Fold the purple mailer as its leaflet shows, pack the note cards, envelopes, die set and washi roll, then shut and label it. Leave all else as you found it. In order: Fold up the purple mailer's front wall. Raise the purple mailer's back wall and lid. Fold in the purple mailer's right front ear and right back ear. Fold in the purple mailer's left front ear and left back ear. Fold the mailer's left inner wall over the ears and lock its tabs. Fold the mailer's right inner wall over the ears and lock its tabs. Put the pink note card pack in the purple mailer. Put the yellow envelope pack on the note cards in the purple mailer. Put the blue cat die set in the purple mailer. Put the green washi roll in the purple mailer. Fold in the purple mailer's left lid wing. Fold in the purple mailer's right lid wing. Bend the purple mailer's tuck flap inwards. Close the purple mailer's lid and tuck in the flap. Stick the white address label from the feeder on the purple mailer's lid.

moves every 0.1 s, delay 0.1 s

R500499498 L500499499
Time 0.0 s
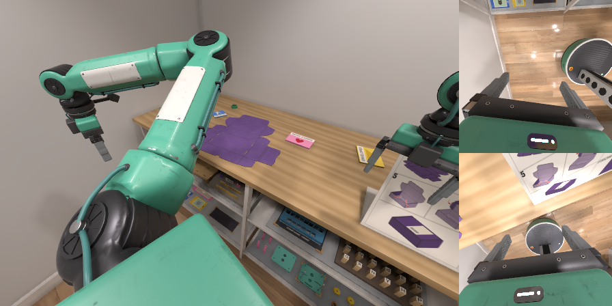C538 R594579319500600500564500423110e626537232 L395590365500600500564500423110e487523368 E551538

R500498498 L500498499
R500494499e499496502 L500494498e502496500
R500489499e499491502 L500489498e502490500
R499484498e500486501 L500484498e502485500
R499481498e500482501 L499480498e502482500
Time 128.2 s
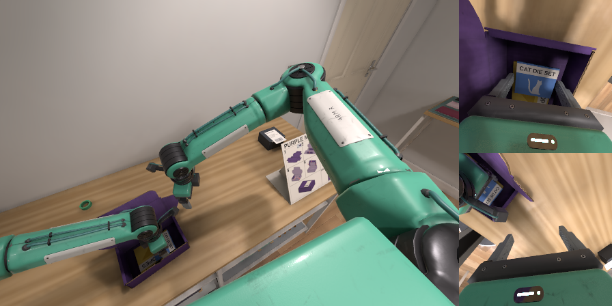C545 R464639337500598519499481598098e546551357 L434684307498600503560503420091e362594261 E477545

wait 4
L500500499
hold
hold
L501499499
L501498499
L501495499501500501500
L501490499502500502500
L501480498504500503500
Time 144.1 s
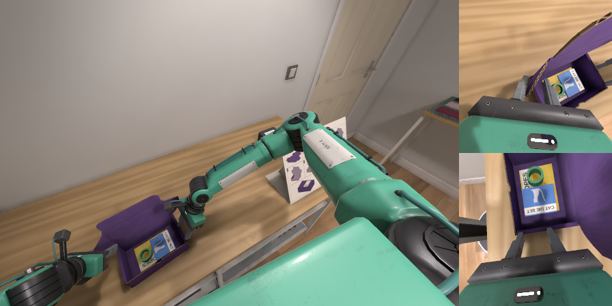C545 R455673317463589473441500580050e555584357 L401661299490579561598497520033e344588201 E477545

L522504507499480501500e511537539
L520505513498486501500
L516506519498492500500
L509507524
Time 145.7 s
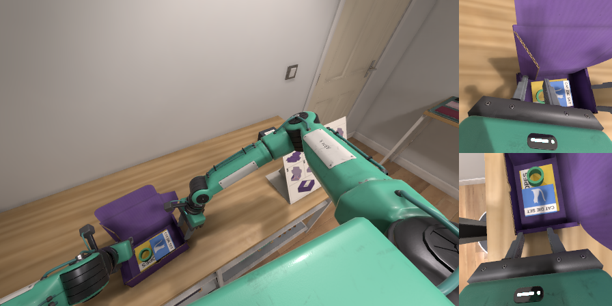C545 R454673316463589473441500581050e555584356 L408661299480579558594498535032e347599211 E477545

L487481476501515500500
L495475478501519499500
L504474481501519499500
L507480486500514499500
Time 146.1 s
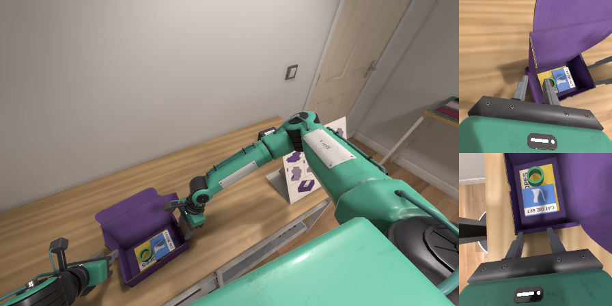C545 R454673317463589473441500581050e555584357 L405652290496578562599497511032e343582195 E477545

L505487492500508499500
L503494497
L501499499500501500500
hold
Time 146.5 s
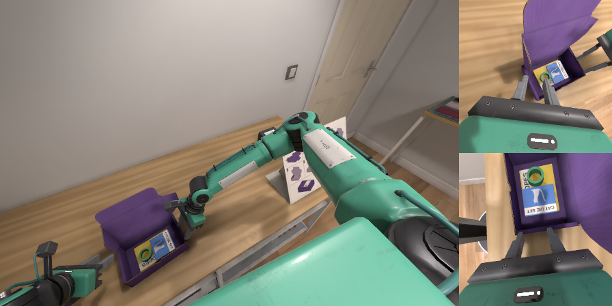C545 R454673317463589473441500581050e555584357 L407648287501578562600496503032e343578191 E477545

hold
hold
hold
L499501501
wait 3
R501509500 L501502501499504501518
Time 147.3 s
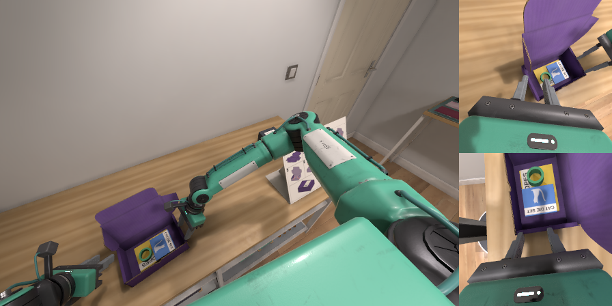C545 R454673317463589473441500581050e555584357 L406649288501578562600496503032e343578191 E477545

R501504500 L501505500498509502500
R502495500 L502510499497517502500
R501484501 L503514498496523503500
R500467508498500501500 L503517497495528504500
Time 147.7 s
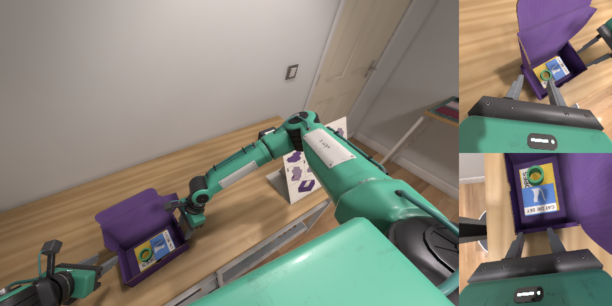C545 R455672316464590474441500581050e555582356 L407652287510581558599498486050e344576189 E477545

R500455516496500503500 L504518495495530505500
R500451523495501504500e520478503 L504518495495531505500
R499453526494501504482e519482501 L504519496495531505500e497500520
R498461530493501505500e519494499 L502520496494530505500
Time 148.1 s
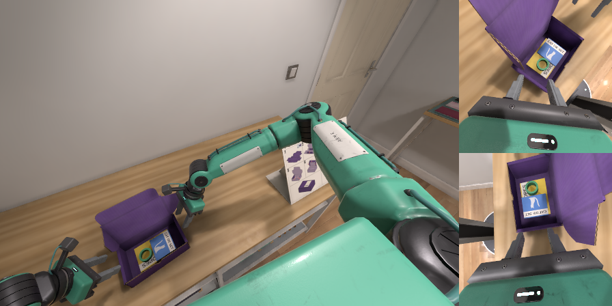C545 R454653324460586469441502581050e563573358 L408660285527586544584501446050e343576194 E477545

R498473533492500506500e516503498 L501520496495528504500
R499493535492500506500e512518496 L502523497496521503500
R498508535492501507500e507529494 L502524497498512502500
R499514528493501506500e503527494 L502520498
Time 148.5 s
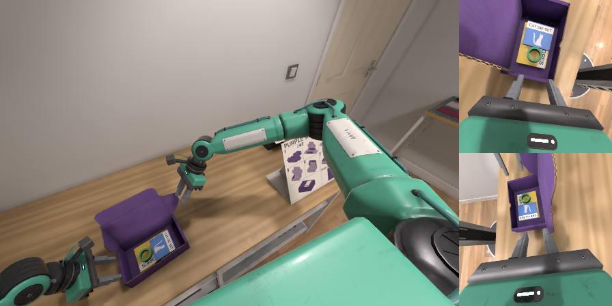C545 R453645338454579460441507581032e569579356 L408669284535590527560500420050e342578202 E477545

R500512518496501504500e499518496 L502515499
R500506508498500502500e498510498 L501511499
L500511499
L500513499
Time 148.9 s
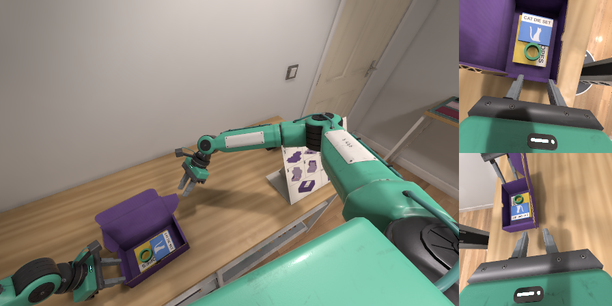C545 R452649345449574455441509580032e569584355 L408674285536589527559500419050e342580203 E477545

L500514499
hold
hold
hold
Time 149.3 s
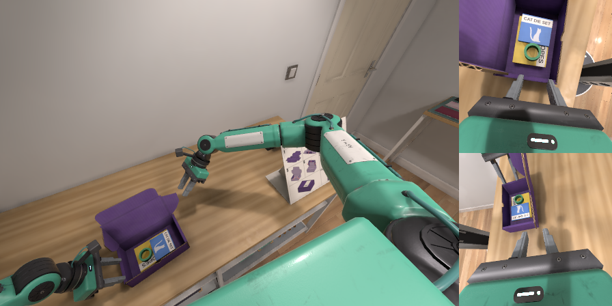C545 R452649345449574455441509581032e568584355 L408674285537589527559500419050e342580204 E477545

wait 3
R499500501
hold
hold
R500499500
hold
R500500500
R498503498
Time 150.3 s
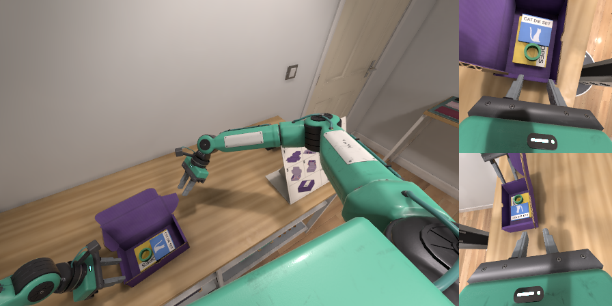C545 R452649346449574455441509581032e568584355 L408674285537589527559500419050e342580204 E477545

R494507495
R489513490500499499500
R485518486
R483521484500499500500
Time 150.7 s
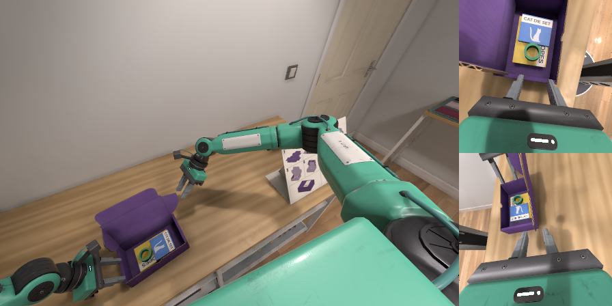C545 R448653343450574455441509580032e563587355 L408674285537589527559500419050e342580204 E477545

R483520484500501500476e482511498
R490513487501513499500e494495502
R498504492502525498500e506477506
R503498494502527498500e503463509
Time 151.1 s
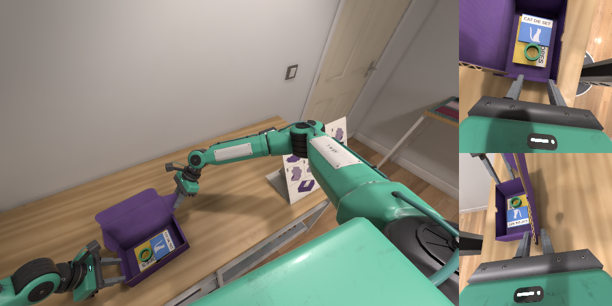C545 R443660337446575462451509587006e561586356 L408674285537589527559500419050e342580203 E477545

R503498494501524499500e498468507
R502498494500522499500e502489502
R501499493500523498500e510516496
R500499494501524498500
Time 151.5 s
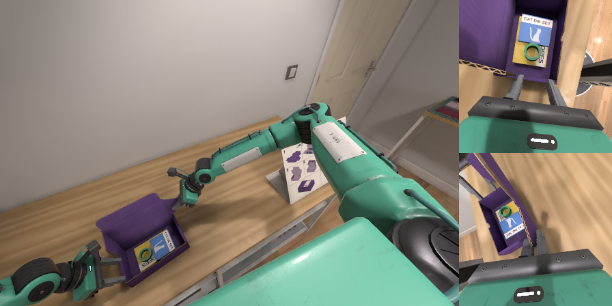C545 R444660334438577486488508599007e562580357 L408674285537589527559500419050e342580204 E477545

R500499494501527498500
R499499493501530498500
R497500491502532498525
R494500488502530498500e480539486
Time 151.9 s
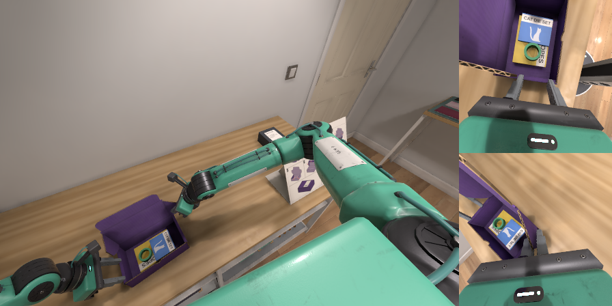C545 R444660331439579510523506597006e563598352 L408674285537589527559500419050e342580204 E477545

R491501484501527498500e471533487
R489502482501524498500e465530486
R486504481501520498500e463527485
R481506486500513499500e465520487
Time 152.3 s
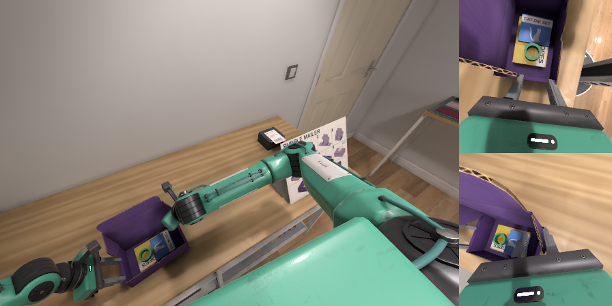C545 R440660325449579533557503582033e550610346 L408674285537589527559500419050e342580204 E477545

R477508492500507499500e470513490
R476507501e477506494
R480506508e484501497
R485505511
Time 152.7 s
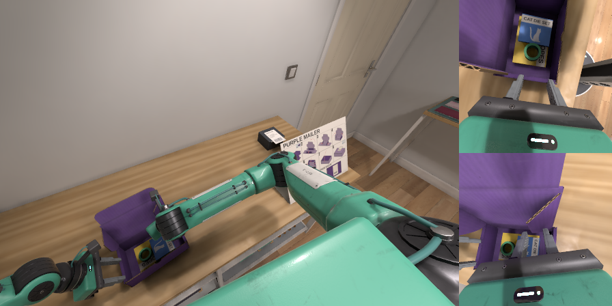C545 R432662323453580538564502577032e540613344 L408674285537589527559500419050e342580204 E477545

R489505509
R493504507
hold
R503500499
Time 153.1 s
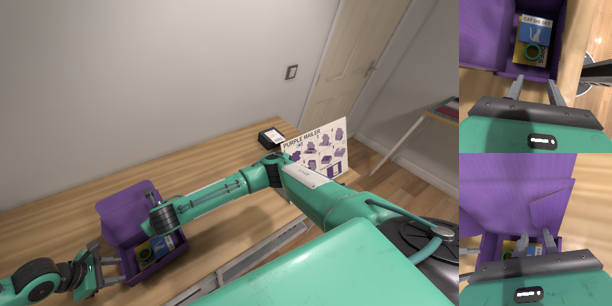C545 R427664326453580538564502577032e538613343 L408674285537589527559500419050e342580204 E477545

R509497495
R516495490
R522493488
R528492489499499500500e521497505
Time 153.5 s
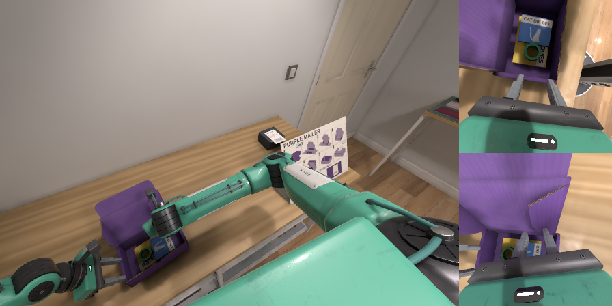C545 R432662323453580538564502577032e542613343 L408674285537589527559500419050e342580204 E477545

R531489496499496501500e529489509
R530485504500489501500
R527480505499484501500
R521475498499481501500
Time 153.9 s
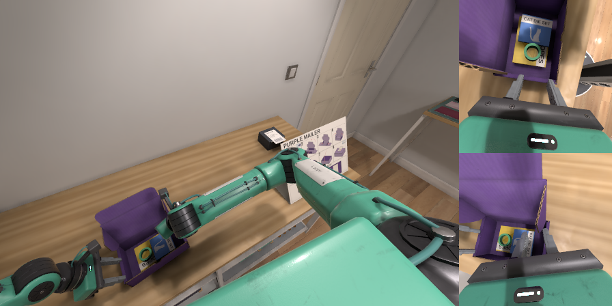C545 R446656322447580530553503585032e557606348 L408674285537589527559500419050e342580204 E477545

R515474491499482501500
R510480490499487501500
R506488494499492501500
R503494497
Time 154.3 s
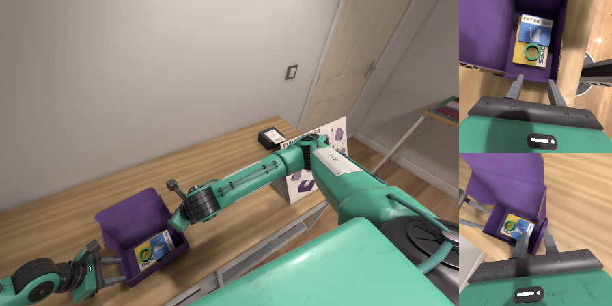C545 R450648319442579519536505593032e566598351 L408674285537589527559500419050e342580204 E477545

R501499499500499500500
hold
hold
hold
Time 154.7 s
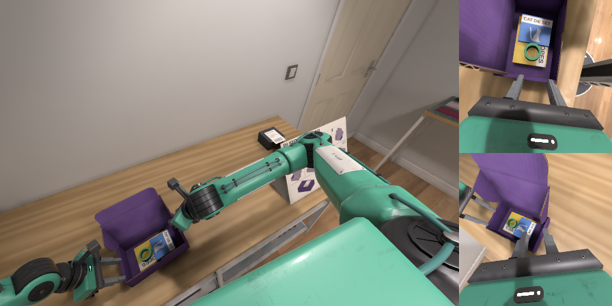C545 R451647319441579517534505594032e566598351 L408674285537589527559500419050e342580204 E477545

hold
R500500501
R500501501
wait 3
R496494501501497498500e492489505
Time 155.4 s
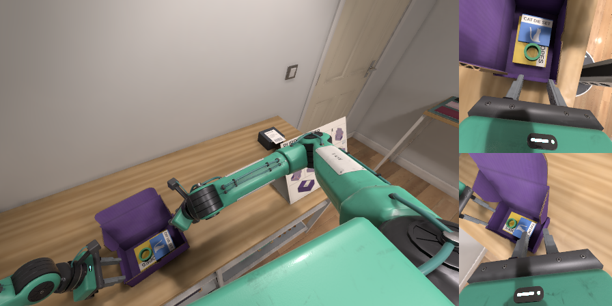C545 R451647319441579517534505594032e566598351 L408674285537589527559500419050e342580204 E477545

R492487501502494495500e484479510
R484476503504488491500e472465514
R478467504506483488500e463454515
R473461505507480486500e456445513
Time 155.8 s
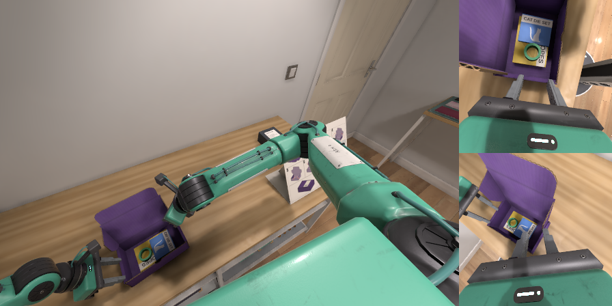C545 R445638320448584513519496598032e555585356 L408674285537589527559500419050e342580204 E477545

R472461505507478485500e454447507
R472466506507477484500
R472473506508477483500
R472483506508477483500
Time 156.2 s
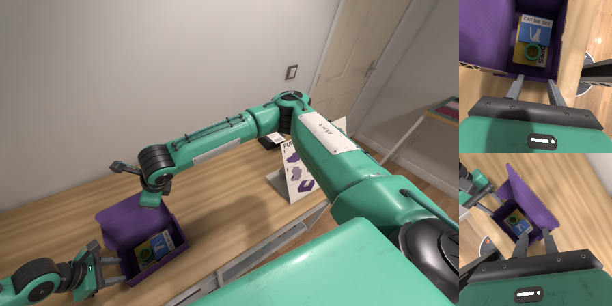C545 R433624322466593509484485598032e536564357 L408674285537589527559500419050e342580204 E477545

R472491507508477483500
R473497508508477484500
R475499507507479486500
R482500505505484490500
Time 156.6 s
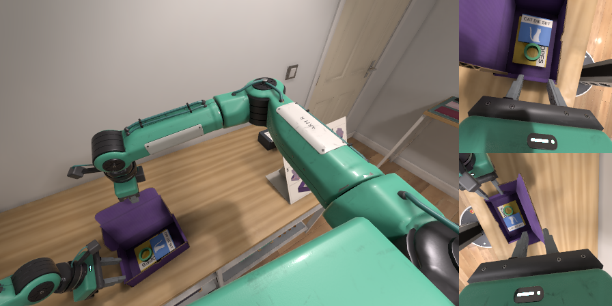C545 R422622325485598512450482585032e516557352 L408674285537589527559500419050e342580204 E477545

R489500503504490494500
R496500502502496497500
R499500502501499499500
R501500501
